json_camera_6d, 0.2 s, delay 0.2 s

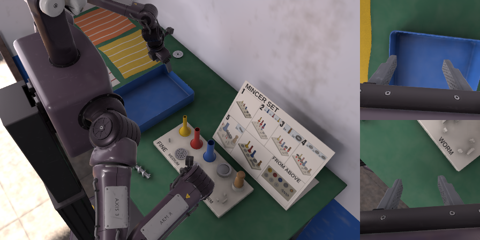R 25 263 1181, 1 42 91, 100 -3 1, 60. L -75 -253 1595, 18 47 86, 63 61 -47, 79. Base. Camera 1267, -1 -60 -80
{"right": {"position": [0.025, 0.263, 1.181], "rotation": [-0.030, -0.907, 0.420, 1.000, -0.030, 0.007], "gripper": 0.060}, "left": {"position": [-0.075, -0.253, 1.595], "rotation": [0.751, -0.634, 0.186, 0.635, 0.614, -0.469], "gripper": 0.079}, "base": [0.000, 0.000, 0.000]}

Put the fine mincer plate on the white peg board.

{"right": {"position": [0.040, 0.284, 1.165], "rotation": [-0.029, -0.907, 0.421, 1.000, -0.029, 0.007], "gripper": 0.060}, "left": {"position": [-0.075, -0.253, 1.595], "rotation": [0.751, -0.634, 0.186, 0.635, 0.614, -0.469], "gripper": 0.079}, "base": [0.002, 0.029, 0.001]}
